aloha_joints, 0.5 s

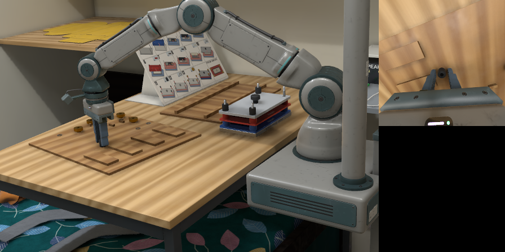R joints -15 53 5 67 -5 60 -48, 676 198 868, 0 0 -100, 93 -37 0, 29. Torso joints 481. Base. Camera -539 1342 1461, 58 -75 -33, -80 -59 -7
[-0.262, 0.920, 0.092, 1.173, -0.087, 1.050, -0.835, 0.27, 0.481, 0.000, 0.000, 0.000]

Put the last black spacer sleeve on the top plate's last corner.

[-0.267, 0.929, 0.088, 1.169, -0.093, 1.050, -0.830, 0.00, 0.481, 0.000, 0.000, 0.000]
